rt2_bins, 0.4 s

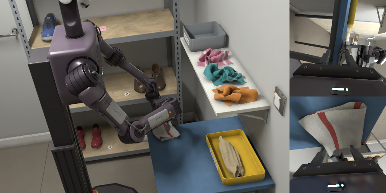R 410 104 28, -4 47 -88, -100 0 4, 80. L 430 166 -2, 26 -94 -21, 6 -20 98, 48. Base. Camera 240 -1318 1207, 4 82 -57, 99 -12 -9

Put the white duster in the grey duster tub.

0 125 97 154 119 119 128 97 131 126 128 128 128 128 144 128 128 128
